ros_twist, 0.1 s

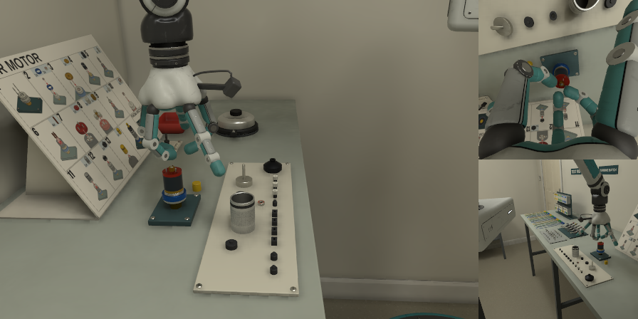R 536 371 956, 0 0 -100, 70 72 0, 17, tips 0 -17 132, 112 -36 130, 10 14 133, -10 13 132, -113 -36 129. Camera 161 889 1212, 42 -82 -39, -90 -44 -3

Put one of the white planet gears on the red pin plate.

twist: {linear: {x: -0.195, y: -0.142, z: -0.049}, angular: {x: 0.00, y: 0.00, z: -0.58}}
gripper: {position: 0.018}
thumb: {thumb_x: 0.000, thumb_y: 0.000, thumb_z: 0.000}
index: {index_x: 0.000, index_y: 0.000, index_z: 0.000}
middle: {middle_x: 0.000, middle_y: 0.000, middle_z: 0.000}
ring: {ring_x: 0.000, ring_y: 0.000, ring_z: 0.000}
little: {little_x: 0.000, little_y: 0.000, little_z: 0.000}
